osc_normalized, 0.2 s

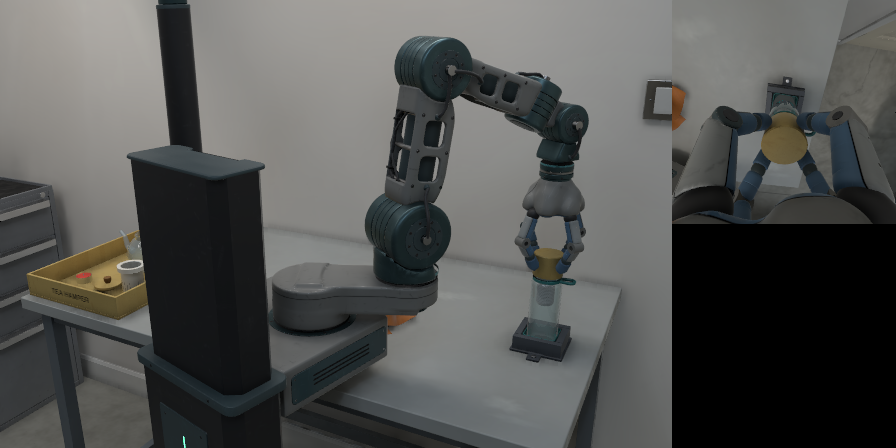R 446 -254 185, 0 0 -100, -39 -92 0, 51, tips 0 -35 157, 36 0 157, 0 35 157, -34 0 157. Base. Camera -680 -766 650, 69 65 -31, 68 -73 -2

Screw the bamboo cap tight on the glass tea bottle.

[0.001, 0.001, -0.001, 0.002, 0.000, -0.654, 0.56, 0.000, 0.000, 0.000, 0.000, 0.000, 0.000, 0.000, 0.000, 0.000, 0.000, 0.000, 0.000, 0.000, 0.000, 0.000]
